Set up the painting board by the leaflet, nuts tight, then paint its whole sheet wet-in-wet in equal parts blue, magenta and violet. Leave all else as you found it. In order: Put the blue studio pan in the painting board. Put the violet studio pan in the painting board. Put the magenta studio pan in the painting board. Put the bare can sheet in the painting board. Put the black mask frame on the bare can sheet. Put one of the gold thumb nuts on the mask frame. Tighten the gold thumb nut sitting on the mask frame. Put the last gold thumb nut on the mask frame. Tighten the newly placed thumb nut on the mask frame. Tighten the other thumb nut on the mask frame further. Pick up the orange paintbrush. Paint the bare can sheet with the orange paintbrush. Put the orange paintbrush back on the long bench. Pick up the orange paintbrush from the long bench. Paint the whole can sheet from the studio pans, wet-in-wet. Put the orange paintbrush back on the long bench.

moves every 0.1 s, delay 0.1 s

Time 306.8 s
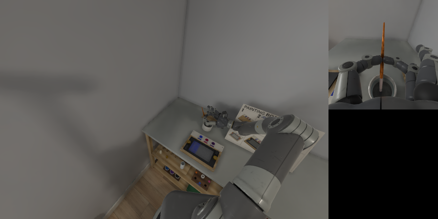C543 R583671413423518561562500579001t500485659i530595676m500509661r470595676e610585310

R497500505
R496499502
R498491500
R500481499
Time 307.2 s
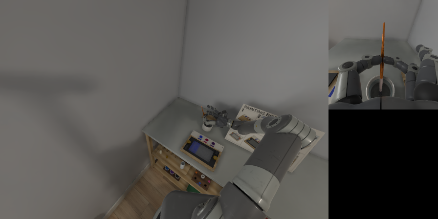C543 R582671415423518561562500579001t500485659i530595676m500509661r470595676e609585311

R501468498499500499500
R504460493498500498500
R515470476495501493500
R527486458492502488500
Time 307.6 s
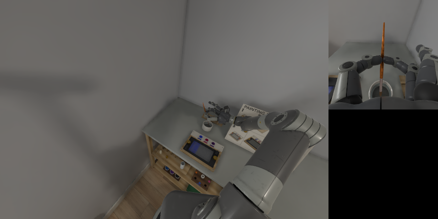C543 R583659414423520561562500578001t500485659i530595676m500509661r470595676e606575307

R533495449491503486500
R533500447490503485500
R533501447490502485500
R534501447490502485500
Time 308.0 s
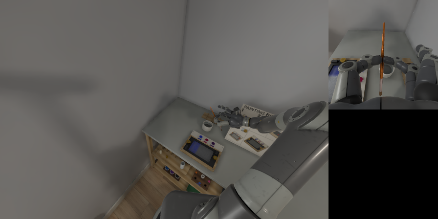C543 R596656393433543560566498575001t500485659i530595676m500509661r470595676e599557295

R534501447489502485500
R533501448489502484500
R532501448490502484500
R533501448490502484500
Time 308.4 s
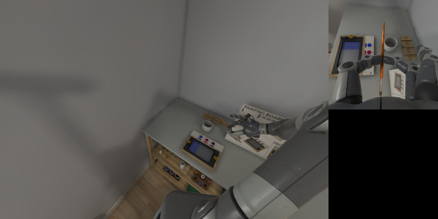C543 R611656369448566555568493573001t500485659i530595676m500509661r470595676e590545285

R534502448490501484500
R533503448490501484500
R532508449490502484500
R531515452490502485500
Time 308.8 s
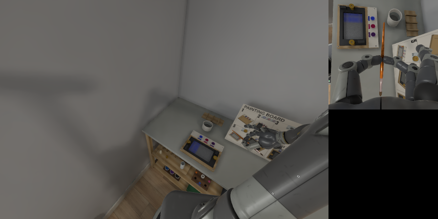C543 R625657346468583546569487571001t500485659i530595676m500509661r470595676e581537277

R527526459491501487500
R523536466493500489500
R516543475494500491500
R511545483496501494500
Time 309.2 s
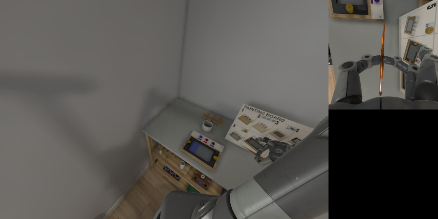C543 R639670326487593535567482572001t500485659i530595676m500509661r470595676e583538276

R506540491498500496500
R503533496
R500522499499500499500
R499514500
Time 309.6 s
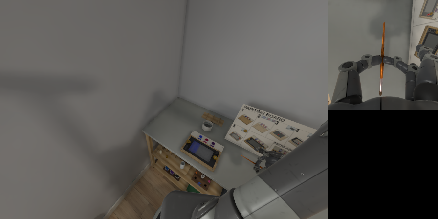C543 R641685322491594533567481572001t500485659i530595676m500509661r470595676e590543278

R500506500
hold
R500500500
hold
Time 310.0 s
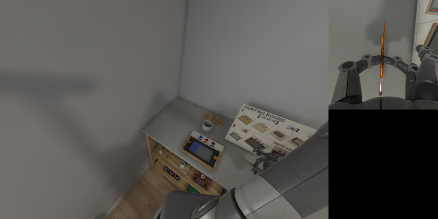C543 R641689322491594532567482572001t500485659i530595676m500509661r470595676e592544279

hold
hold
R500511499
R500521499500499500500
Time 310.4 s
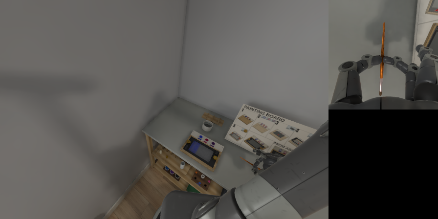C543 R641689322491594532567481572001t500485659i530595676m500509661r470595676e592544279

R500520500
R500513500
R499510500
R500509500
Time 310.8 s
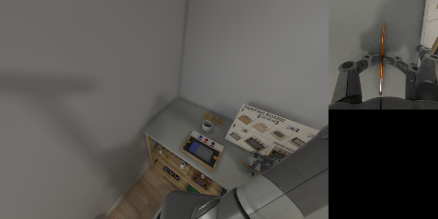C543 R641697322491594532566482573001t500485659i530595676m500509661r470595676e599549280

R500507500
R500504500
R500502500
hold
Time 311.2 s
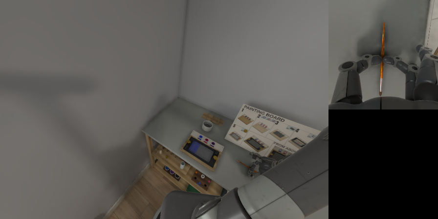C543 R641700322491594532566481573001t500485659i530595676m500509661r470595676e600550280

hold
Rt500505496m500493496
Rt500502499m500498499
Rt500499500m500501500
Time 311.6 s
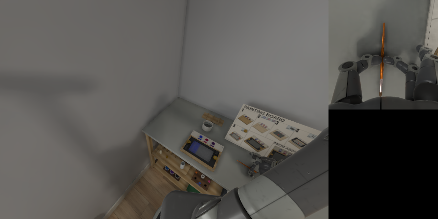C543 R641700322491594533566481573001t500485658i530595676m500509661r470595676e600550280

R500500500t500497500m500502500
R500497500t500496500m500504500
R500492500t500495500m500505500
R500481500t500491500i500514493m500511500r500515492
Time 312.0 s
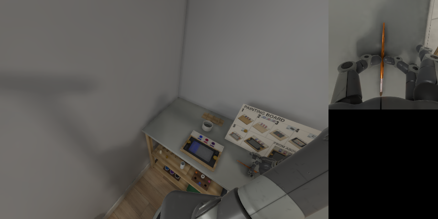C543 R641699322491594533566481573005t500483658i530595676m500511661r470595676e599550280

R499472501498500499500t500494499i500520489m500509499r500517491
R497471501491501495500i500520488r500517490e467480507
R496476502485503491500t500499500i500515489r500516489e461482514
R496487503485503490500i500511491r500513490
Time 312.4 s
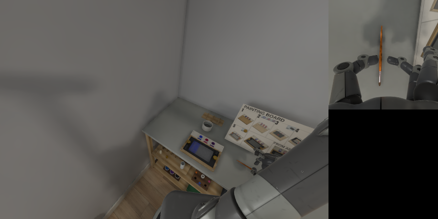C543 R640688322496597524566484573022t500476658i530615665m500521660r470612667e586541282

R497499503487502492500r500509492
R499506502491501495500i500505496r500504496
R500508501495501497500r500505496
R500505500r500505496
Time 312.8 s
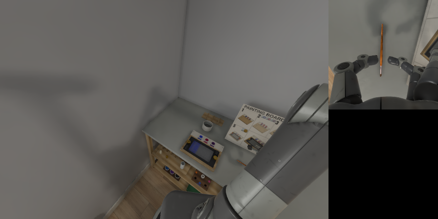C543 R640687322506599510567489573022t500476658i530624658m500521660r470620661e579541289

Rr500505496
Rr500501499
hold
R500502500
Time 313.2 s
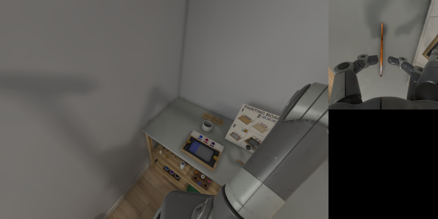C543 R640688322507599508567489573022t500476658i530625657m500521660r470624657e579542291

R501510499500499500500
R502518498500498500500
R502520499
R501518500
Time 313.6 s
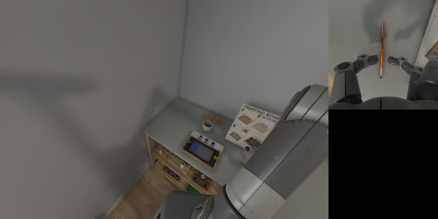C543 R640692322507599508566490574022t500476658i530625657m500521660r470625657e582544292

R500514500
R500511500
R500509500
R500506500
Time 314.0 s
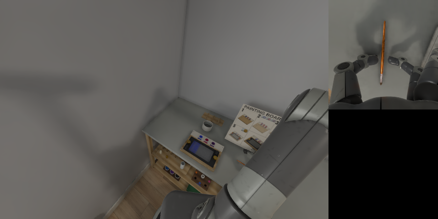C543 R640700322507599508566490574022t500476658i530625657m500521660r470625657e587548295

R500503500
hold
hold
Rt500504500m500496500
